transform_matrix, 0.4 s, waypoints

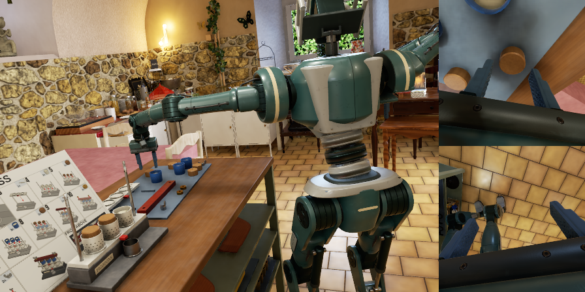R 349 -329 982, 0 0 -100, 0 -100 0, 110. L 440 669 915, 14 -2 -99, 14 99 0, 55. Base. Camera -1091 537 1341, 96 -12 -25, -15 -98 -13
right matrix: 1.000 0.001 0.000 0.349 0.001 -1.000 0.000 -0.329 0.000 0.000 -1.000 0.982; gripper: 0.110
left matrix: -0.981 0.138 0.139 0.440 0.137 0.990 -0.018 0.669 -0.140 0.001 -0.990 0.915; gripper: 0.055
base: 0.000 0.000 0.000

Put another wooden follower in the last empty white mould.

right matrix: 1.000 0.001 0.000 0.349 0.001 -1.000 0.000 -0.330 0.000 0.000 -1.000 0.982
left matrix: -0.981 0.138 0.139 0.438 0.137 0.990 -0.019 0.669 -0.140 0.001 -0.990 0.896
